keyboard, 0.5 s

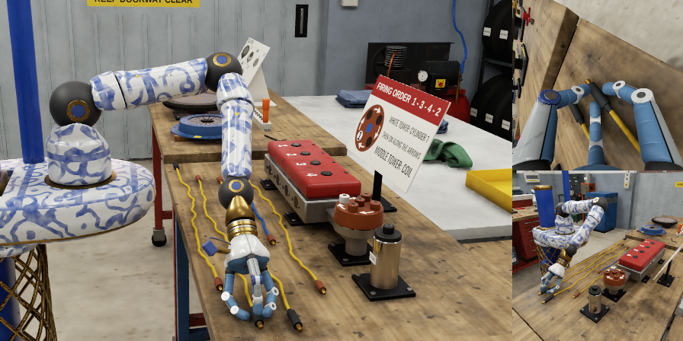R 13 602 987, 18 64 -74, -15 77 63, 24, tips 0 -21 146, 19 6 145, -19 6 145. Base. Camera 1437, 1 31 95, 100 -2 0

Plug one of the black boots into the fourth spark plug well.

> d1 f1 s1 x24 thumb 0 12 -4 index -14 -8 -6 middle 14 -8 -6
